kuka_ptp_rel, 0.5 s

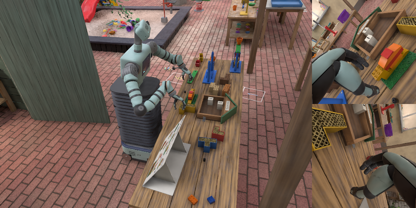R joints 35 51 -38 132 59 -124 82, 446 -238 867, 7 -40 -91, 98 18 0, 42, tips 13 12 104, 20 67 105, 5 67 105. L joints 40 42 -33 134 73 -122 93, 429 132 906, 1 0 -100, -98 21 -1, 47, tips 12 -6 104, 20 -63 105, 5 -68 105. Torso joints 223. Base. Camera 779 -1589 1946, -29 75 -59, 95 31 -7

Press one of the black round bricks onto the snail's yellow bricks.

R: PTP_REL {A1 0.05, A2 0.00, A3 -0.02, A4 -0.18, A5 -0.05, A6 0.19, A7 -0.14}
R: GRIP(42.2)
L: PTP_REL {A1 -19.14, A2 6.70, A3 3.59, A4 -0.49, A5 -15.80, A6 28.47, A7 -28.26}
L: GRIP(32.8)
L: SET_thumb({thumb_x 1.0, thumb_y -6.6, thumb_z 0.2})
L: SET_index({index_x -0.1, index_y 2.4, index_z 0.0})
L: SET_middle({middle_x 0.0, middle_y 2.9, middle_z -0.5})
